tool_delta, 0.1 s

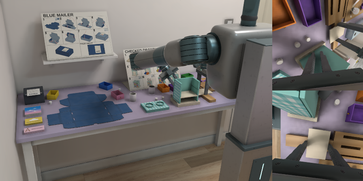R 465 729 1713, 0 100 0, -36 0 93, 83. L 308 699 1647, 60 73 -33, 80 -54 27, 20. Base. Camera 762, 1 39 92, 100 -1 0

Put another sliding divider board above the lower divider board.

R501499487500500500490 L499507489 B500500500
